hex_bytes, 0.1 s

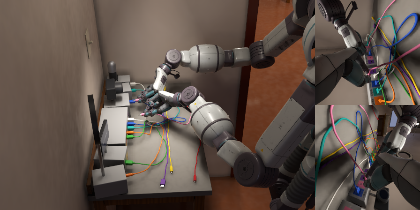R -118 1012 1523, -84 54 -5, 10 6 -99, 0, tips 20 45 154, 24 71 155, 9 55 83. L -83 999 1386, -83 53 -15, 24 11 -96, 0, tips 19 -44 153, 24 -70 155, 9 -55 83. Base. Camera 1084, -2 57 82, 100 4 0

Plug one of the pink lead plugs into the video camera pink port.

84880882E7E77E17F6FFF800800800800800800800800800800800800800800800FFF800800800800800800800800800800800800
